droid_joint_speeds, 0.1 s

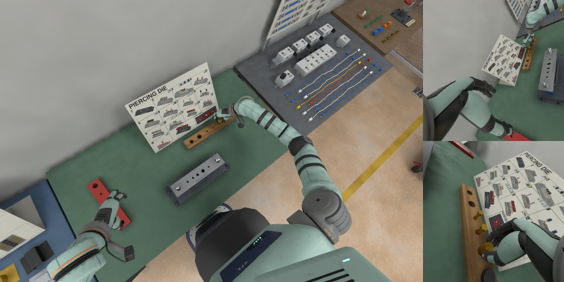R joints 35 47 -29 70 93 -63 -17, 552 -315 912, 1 1 -100, 76 65 1, 17, tips 13 24 105, 20 54 106, 5 54 105. L joints 84 96 -61 133 114 -71 52, 380 222 1230, 0 0 -100, -86 50 0, 67, tips 13 0 104, 20 -79 105, 5 -79 105. Torso joints 358. Base. Camera 244 64 1844, 24 -27 -93, -60 -80 8

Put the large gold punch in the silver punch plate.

[0.00, 0.00, 0.00, 0.00, 0.00, 0.00, 0.00, 0.79, 0.000, 0.000, 0.000, 0.001, 0.003, 0.011, 0.000, 0.013, 0.001, 0.00, 0.00, 0.00, 0.00, 0.00, 0.00, 0.00, 0.17, 0.000, 0.000, 0.000, 0.000, 0.000, 0.000, 0.000, 0.000, 0.000, 0.000, 0.000, 0.000, 0.00]
